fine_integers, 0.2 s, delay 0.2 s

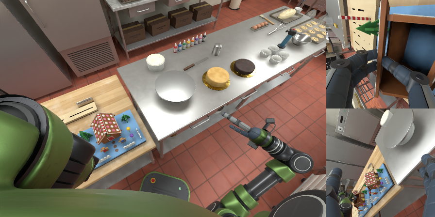R 417 -191 1247, 57 74 -36, 22 -56 -80, 126, tips 0 -75 146, 12 74 147, -12 74 147. L 32 790 997, -60 52 -61, 44 -43 -79, 1, tips 0 8 145, 12 -10 146, -12 -10 146. Base. Camera 97 19 1773, 50 13 -86, 26 -97 0
41663,-19062,124694,-20235,1155,-7803,12610,0,-7491,14556,1151,7365,14673,-1152,7365,14673,3221,78961,99748,-20833,-9029,4780,112,0,837,14469,1151,-1010,14576,-1152,-959,14640,0,0,0

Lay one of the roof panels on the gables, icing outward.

41644,-19093,124699,-20218,1153,-7813,12610,0,-7483,14560,1151,7360,14675,-1152,7360,14675,3188,78997,99562,-20829,-9022,4773,325,0,1022,14492,1151,-1181,14586,-1152,-1121,14674,-23,13,1
